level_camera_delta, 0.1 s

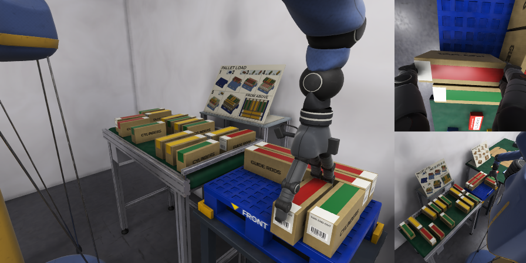R 244 301 439, 0 100 0, 78 0 63, 152, tips 0 -99 172, 15 98 173, -15 98 173. Base. Camera 372, -1 30 96, 100 2 0

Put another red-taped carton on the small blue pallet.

R500502499500500500500t500531510i500474509m500474509 B500500500
